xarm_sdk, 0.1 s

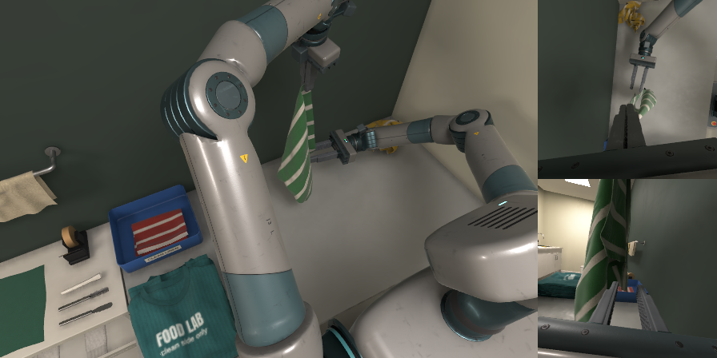R 699 -129 262, 14 99 0, 99 -14 0, 37. L 656 -91 601, 26 -13 -96, -95 -24 -22, 2. Base. Camera 54 279 1119, 56 -23 -79, -42 -91 -4
right.set_servo_cartesian([698.8, -128.5, 261.9, -47.6, -89.8, -50.5])
right.set_gripper_position(244)
left.set_servo_cartesian([656.2, -91.2, 601.2, -167.0, -10.7, -78.4])
left.set_gripper_position(13)
base.move(0.0, 0.0, 0.0)

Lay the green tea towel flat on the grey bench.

right.set_servo_cartesian([702.1, -102.4, 262.7, -44.6, -89.8, -53.6])
right.set_gripper_position(239)
left.set_servo_cartesian([656.1, -91.4, 601.4, -167.0, -10.8, -78.3])
left.set_gripper_position(0)
